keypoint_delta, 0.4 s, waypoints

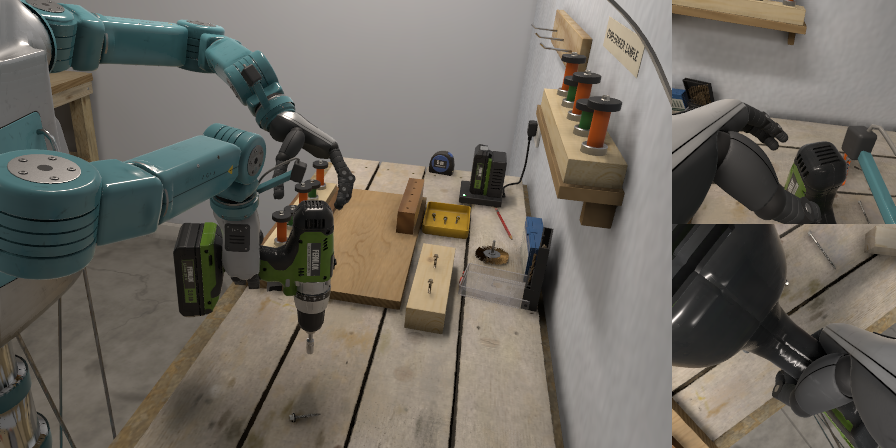R -115 466 803, -1 66 75, -3 75 -66, 0, tips 21 57 110, 21 45 88, 5 37 79. L -26 350 812, -2 68 -73, -99 -14 -10, 76, tips 15 -1 124, 21 -92 125, 4 -92 125. Base. Camera 648, 1 44 90, 100 -3 0

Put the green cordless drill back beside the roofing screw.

R498494500504504498504504497t508529474i499490490m500498490 L495530452525520510518494508t500500500i500500499m500499500
